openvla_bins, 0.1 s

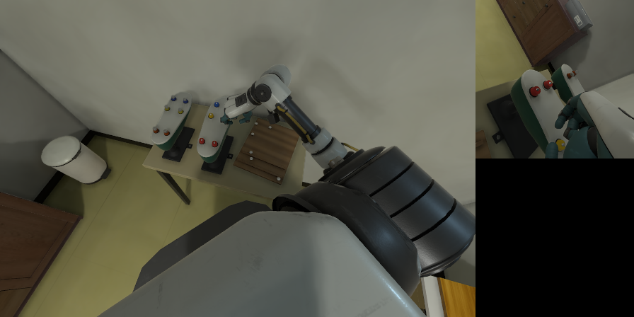R -7 -129 696, -5 30 95, -99 12 -8, 11, tips 17 29 107, 17 66 108, 7 44 74, -10 41 65, -21 39 60. Base. Head -33 61. Camera 785, 0 -48 -88

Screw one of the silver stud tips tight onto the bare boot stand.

138 126 143 124 131 133 30 128 128 128 128 128 128 128 128 128 128 128 128 128 128 128 128 128 128 128 128
